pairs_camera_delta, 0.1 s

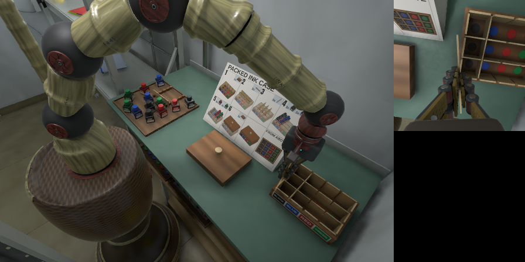R 294 138 677, 0 69 72, 78 45 -43, 2. Base. Camera 715, -2 -70 -72

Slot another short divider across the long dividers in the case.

position x=+51 y=+18 z=-16 rotation rx=-0.4 ry=+4.1 rz=+3.0 grip=-2
